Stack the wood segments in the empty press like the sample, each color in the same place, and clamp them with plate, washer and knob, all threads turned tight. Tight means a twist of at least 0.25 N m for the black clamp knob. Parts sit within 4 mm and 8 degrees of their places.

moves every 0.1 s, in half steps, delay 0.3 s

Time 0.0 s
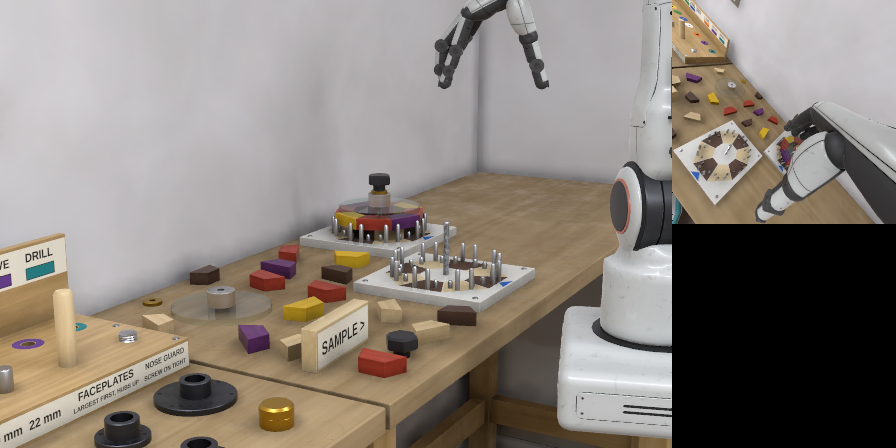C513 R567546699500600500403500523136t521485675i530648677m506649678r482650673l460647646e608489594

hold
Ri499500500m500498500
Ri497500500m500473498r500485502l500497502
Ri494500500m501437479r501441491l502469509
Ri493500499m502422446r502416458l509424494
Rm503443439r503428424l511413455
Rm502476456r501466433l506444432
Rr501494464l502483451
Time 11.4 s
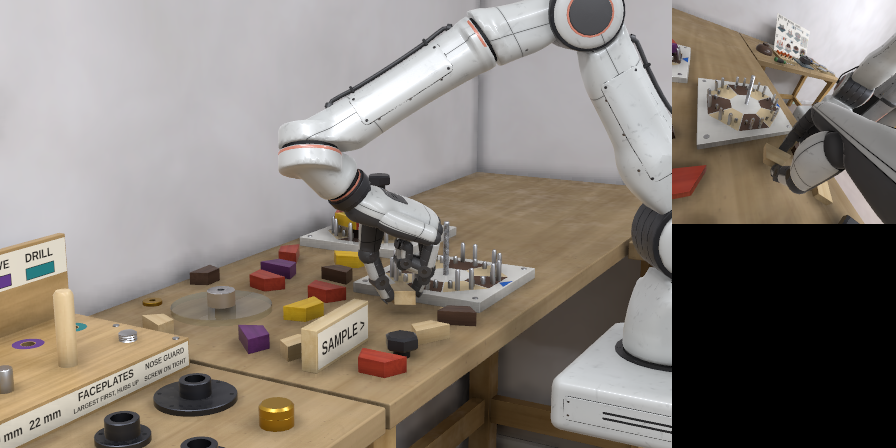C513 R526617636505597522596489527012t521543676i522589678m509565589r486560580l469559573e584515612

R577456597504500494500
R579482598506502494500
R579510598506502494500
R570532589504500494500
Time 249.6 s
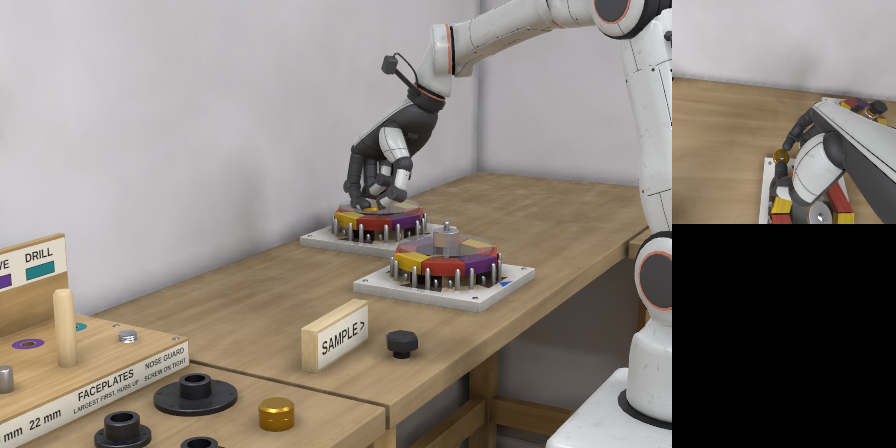C513 R519598674488591461437523574012t524542655i525587657m509564589r486561579l469560572e597510590

R576510508516494507500
R548512506508496502500
R522510501504498498500
Rt501516493i503485492
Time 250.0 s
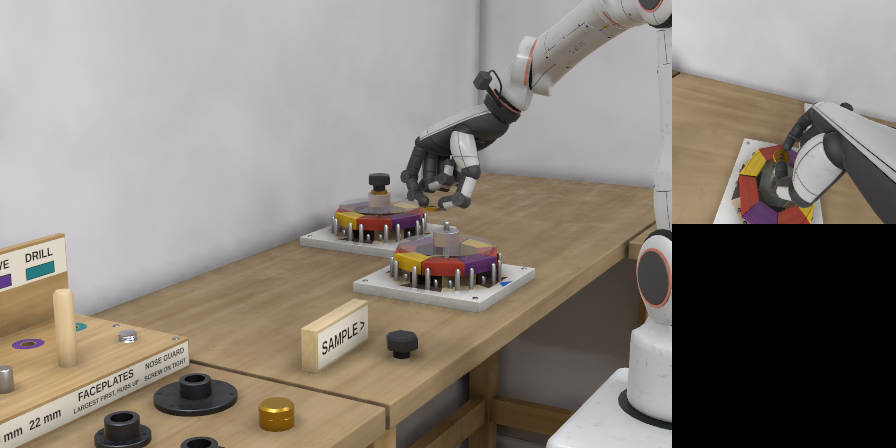C513 R542599679477595478430500571012t524542655i525587657m509564589r486561579l469560572e608507578

R500500500t501512495i502489494r500501499
Rt501509496i502492496
hold
hold
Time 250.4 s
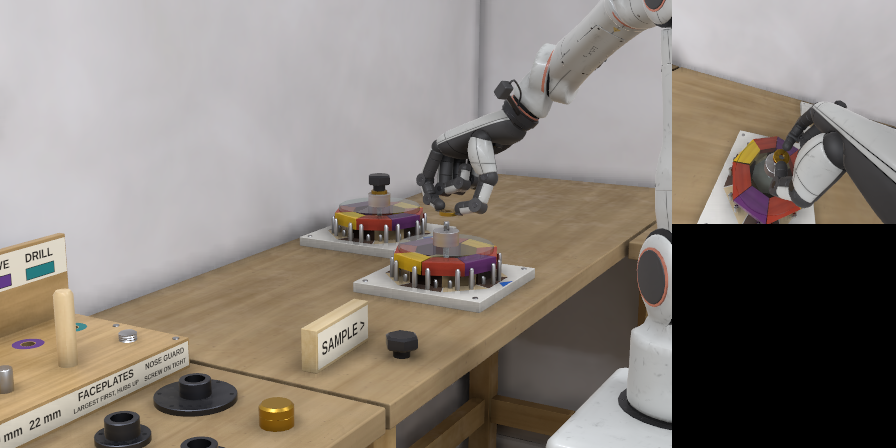C513 R547601679477595480429498570012t524542655i525587657m509564589r486561579l469560572e609506577

Ri501492496
R498498498
hold
R500500498500500502500
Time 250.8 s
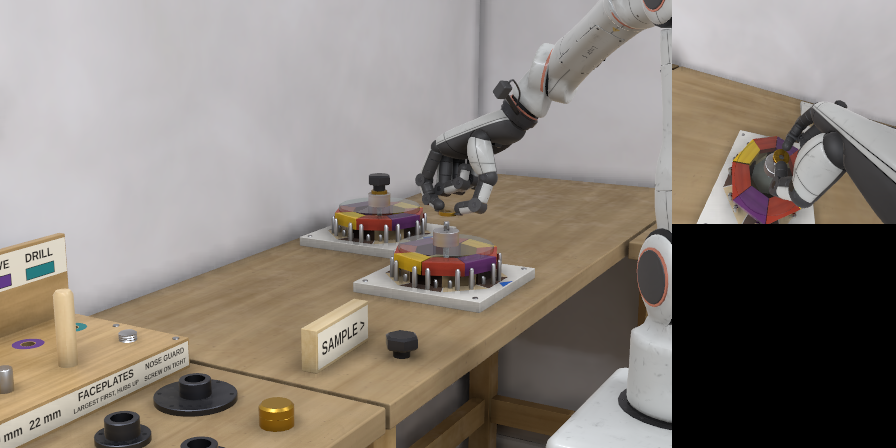C513 R547601679478595480429498570012t524542655i525587657m509564589r486561579l469560572e609506577

R500500498
hold
hold
R500502498
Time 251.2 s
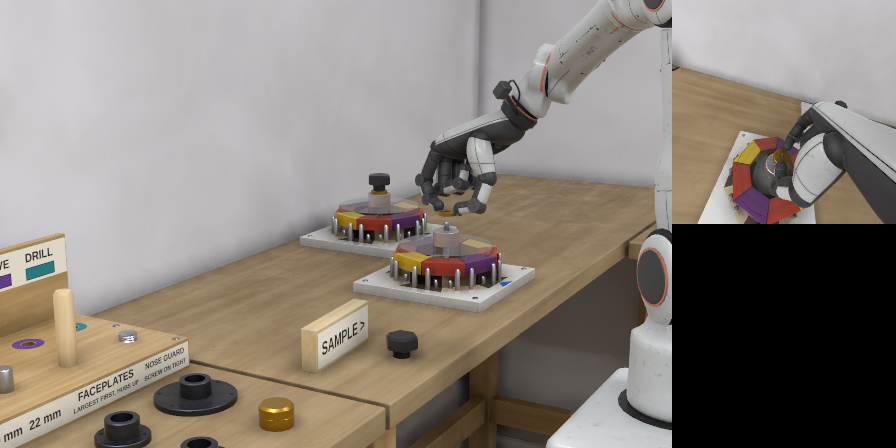C513 R547601679477595480429498570012t524542655i525587657m509564589r486561579l469560572e609506577

R500508496
R498510496
R498510498
R500510498
R502510498
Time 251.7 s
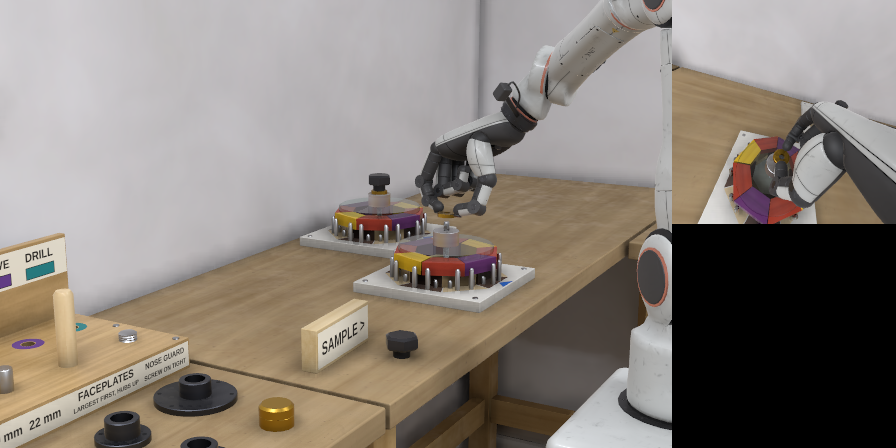C513 R546602679477595480429498570012t524542655i525587657m509564589r486561579l469560572e609506577

R502510498
R500510500
R500510500
R500510498
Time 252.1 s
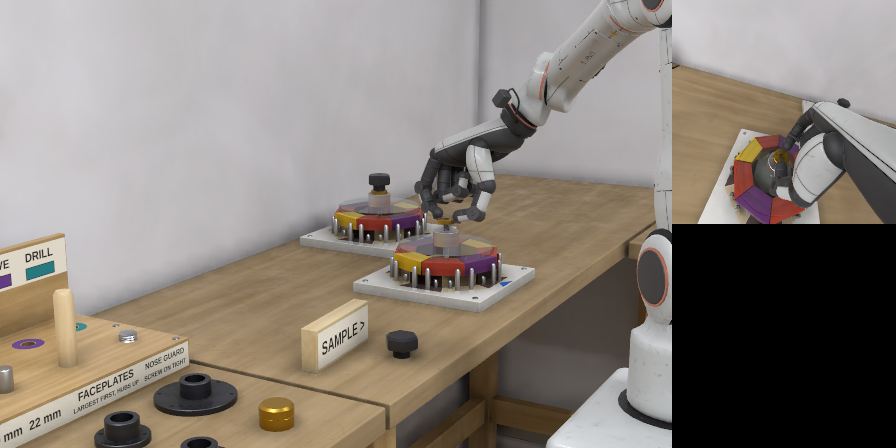C513 R546604679477595480429498570012t524542655i525587657m509564589r486561579l469560572e609506578

R502510498
hold
hold
R500502498t501510496i502490495
